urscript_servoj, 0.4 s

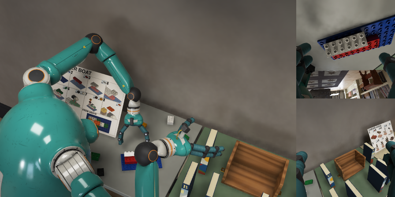R joints 27 74 44 135 -113 83 -52, 427 -381 536, 98 7 -21, 6 -100 -4, 126, tips 0 -75 146, 12 74 147, -12 74 147. L joints 103 49 -111 103 -56 35 6, 398 34 78, -18 -44 -88, 75 -64 17, 114, tips 0 66 146, 12 -65 146, -12 -65 147. Torso joints 469. Base. Camera -168 -971 1439, 39 62 -68, 87 -48 6
servoj([0.4719, 1.2982, 0.7674, 2.3541, -1.9696, 1.4431, -0.9138]) # right
rq_move(0) # right
set_thumb([0.000, -0.075, 0.146]) # right
set_index([0.012, 0.074, 0.147]) # right
set_middle([-0.012, 0.074, 0.147]) # right
servoj([1.8003, 0.8490, -1.9422, 1.7932, -0.9776, 0.6164, 0.1119]) # left
rq_move(24) # left
set_thumb([0.000, 0.066, 0.146]) # left
set_index([0.012, -0.065, 0.146]) # left
set_middle([-0.012, -0.065, 0.147]) # left
set_torso([0.469])
set_base([0.000, 0.000, 0.0000])

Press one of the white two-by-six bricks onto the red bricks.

servoj([1.7169, 0.8700, -1.8891, 1.7380, -0.8402, 0.6456, 0.1594]) # left
rq_move(25) # left
set_thumb([0.000, 0.066, 0.145]) # left
set_middle([-0.012, -0.065, 0.146]) # left
set_base([0.000, 0.000, 0.0001])
